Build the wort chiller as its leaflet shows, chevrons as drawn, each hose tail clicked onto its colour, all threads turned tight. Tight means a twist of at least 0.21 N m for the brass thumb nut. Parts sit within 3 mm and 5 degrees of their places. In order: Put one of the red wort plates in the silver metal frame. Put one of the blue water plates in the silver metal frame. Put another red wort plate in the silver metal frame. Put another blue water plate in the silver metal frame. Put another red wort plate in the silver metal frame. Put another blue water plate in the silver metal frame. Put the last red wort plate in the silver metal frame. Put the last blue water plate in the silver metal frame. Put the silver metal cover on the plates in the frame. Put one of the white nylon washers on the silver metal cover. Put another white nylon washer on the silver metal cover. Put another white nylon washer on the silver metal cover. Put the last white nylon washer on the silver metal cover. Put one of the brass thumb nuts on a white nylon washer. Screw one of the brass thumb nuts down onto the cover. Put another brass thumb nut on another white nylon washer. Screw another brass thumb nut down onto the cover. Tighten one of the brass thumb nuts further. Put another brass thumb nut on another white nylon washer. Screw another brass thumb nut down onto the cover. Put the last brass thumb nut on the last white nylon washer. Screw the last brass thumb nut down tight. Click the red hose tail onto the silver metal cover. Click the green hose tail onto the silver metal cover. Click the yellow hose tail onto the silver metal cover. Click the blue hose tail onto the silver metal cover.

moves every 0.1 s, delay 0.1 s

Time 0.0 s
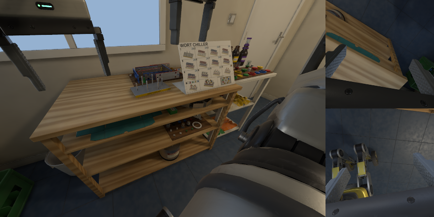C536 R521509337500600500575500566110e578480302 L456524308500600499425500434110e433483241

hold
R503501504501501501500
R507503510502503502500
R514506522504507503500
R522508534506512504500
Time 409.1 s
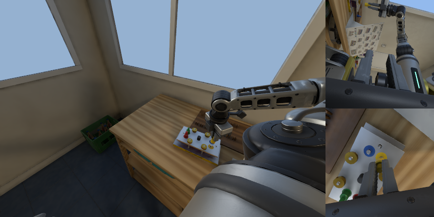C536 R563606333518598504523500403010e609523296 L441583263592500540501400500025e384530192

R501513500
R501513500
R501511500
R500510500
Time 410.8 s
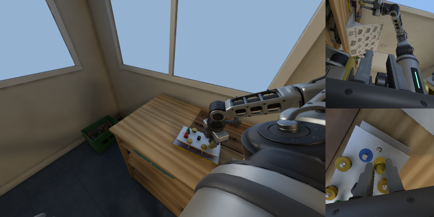C536 R564616333519598505523500403021e607525301 L441583263592500540501400500025e384530192

R499498500497500512500e508496482
R498498500498500512500
R498499500498500509500
R499500500499500505500
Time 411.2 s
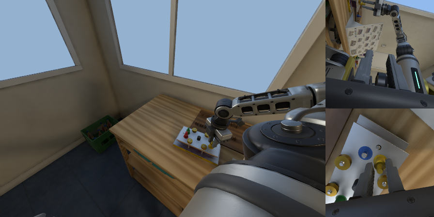C536 R563616333504600501523500403021e610524295 L441583263592500540501400500025e384530192

hold
hold
R500500500500500500479
hold
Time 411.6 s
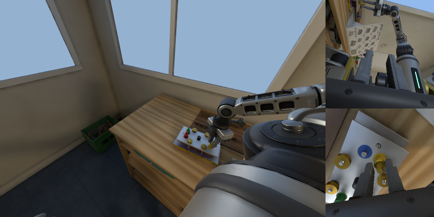C536 R563616333500600500523500403021e610523294 L441583263592500540501400500025e384530192

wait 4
R500501500
R500503500
R500505500
R500508500
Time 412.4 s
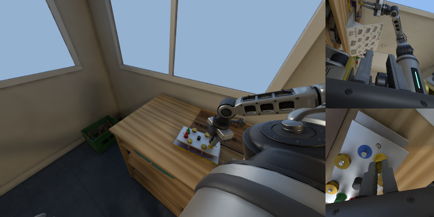C536 R563616333500600500523500403010e610523294 L441583263592500540501400500025e384530192

R500511500
R500513500
R500513500499500500500
R500514500
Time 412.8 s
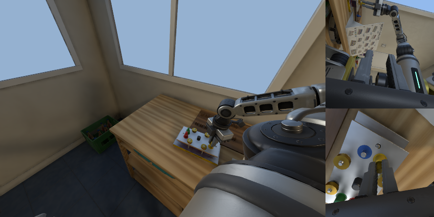C536 R563616334500600501523501403010e610523295 L442583263592500540501400499025e384530193

hold
R500513500
R500509500
R500505500
R500500500
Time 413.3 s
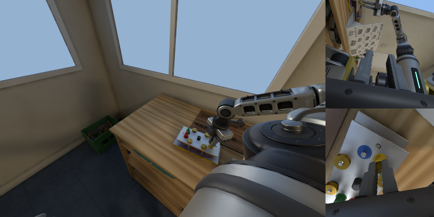C536 R563616333500600500523500403010e610523295 L442583263592500540501400500025e384530193

R500497500
R500496500
hold
hold
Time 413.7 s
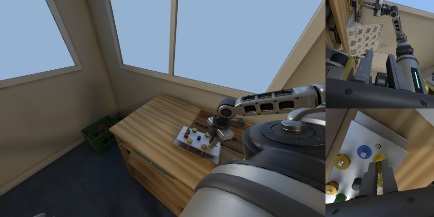C536 R563616333500600500523500403010e610523294 L441583263592501540501400500025e384530192

R500496500500500500512
hold
hold
hold
R500498500
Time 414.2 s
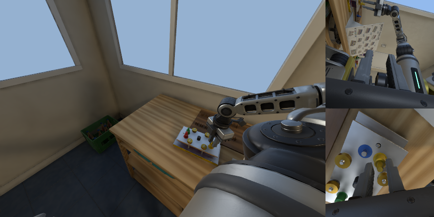C536 R563615333500600500523500403022e610523294 L441583263592500540501400500025e384530192

R500491500
R508485503500500500508
R523481508
R538485512e506495476
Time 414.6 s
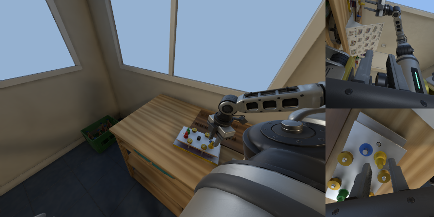C536 R564611333500600500523500403030e611522291 L441583263592500540501400500025e384530192

R548494514e506497477
R554503511e504497481
R555508504e503497483
R555511496e503499482
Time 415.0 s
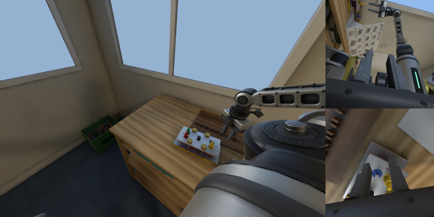C536 R583608338500600500523500403030e613520282 L441583263592500540501400500025e384530192

R555513491e503502482
R555514489
R554515489
R551514490
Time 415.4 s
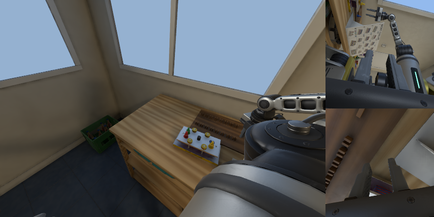C536 R607613335500600500522500403030e614520275 L441583263592500540501400500025e384530192

R545512491
R535509493
R523506495
R512503497
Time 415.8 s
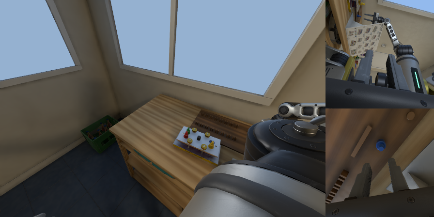C536 R626619331500600500523500403030e615524272 L441583263592500540501400500025e384530192

hold
hold
hold
R500505501500500500494
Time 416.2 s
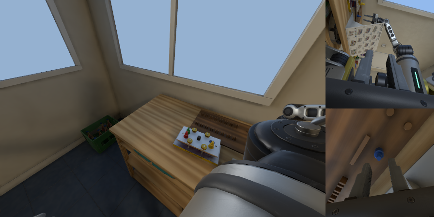C536 R629619331500600500523500403030e615525272 L441583263592500540501400500025e384530192

R500511501
R500517501
R501521501
R500519501
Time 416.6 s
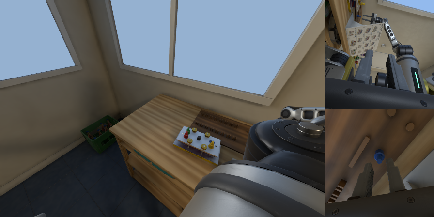C536 R629624331500600500523500403024e615527274 L441583263592500540501400500025e384530192

R500515500
R500509500
R500504500
R500502500
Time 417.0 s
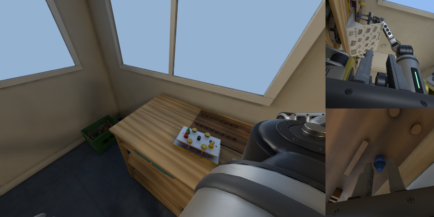C536 R629630331500600500523500403024e615530276 L441583263592500540501400500025e384530192

hold
hold
hold
R500499500500500500476
hold
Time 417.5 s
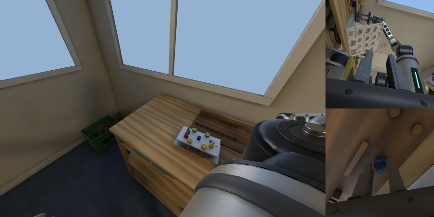C536 R629631331500600500523500403024e615531277 L441583263592500540501400500025e384530192

R500500500
hold
R500498500
R500492500
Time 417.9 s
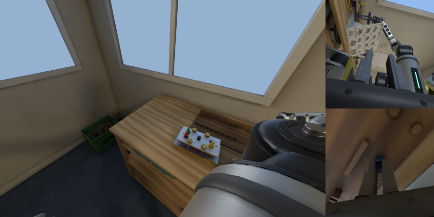C536 R629630331500600500523500403010e615530277 L441583263592500540501400500025e384530192

R499482501
R495470501e500487489
R484466504
R469471509
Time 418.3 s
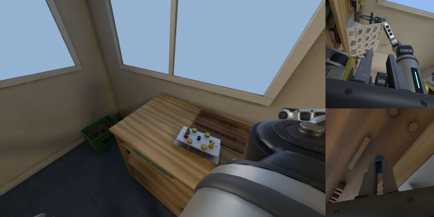C536 R628623331500600500523500403010e615527274 L441583263592500540501400500025e384530192

R457477513500500500500
R452481514
R450482514
R450483514e498497512
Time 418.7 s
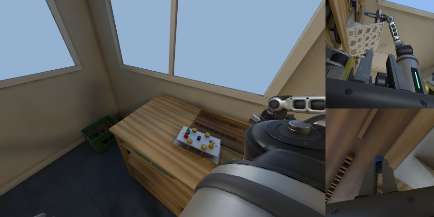C536 R612612336501600500522500403010e614519274 L441583263592500540501400500025e384530192

R450484514
R450484512
R449488507
R448493500
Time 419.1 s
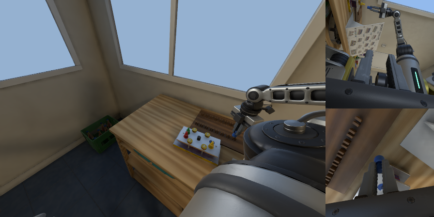C536 R591605342501600500522500403010e613518281 L441583263592500540501400500025e384530192

R451498495
R459502493
R472506494e497508514
R486509497
